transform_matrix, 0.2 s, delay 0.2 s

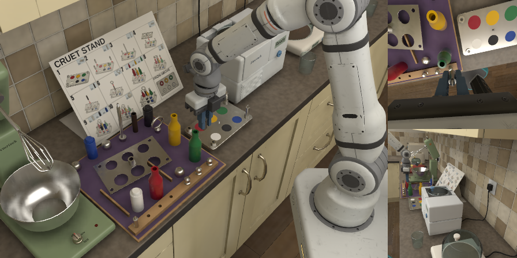R 418 -233 161, 0 1 -100, -76 -65 0, 13. Base. Camera 449 650 1011, 0 -71 -70, -100 -1 1
matrix: 0.651 -0.759 -0.004 0.418 -0.759 -0.651 0.012 -0.233 -0.012 -0.005 -1.000 0.161; gripper: 0.013
base: 0.000 0.000 0.000

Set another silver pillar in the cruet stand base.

matrix: 0.742 -0.671 -0.004 0.386 -0.671 -0.742 0.006 -0.282 -0.007 -0.002 -1.000 0.090; gripper: 0.008
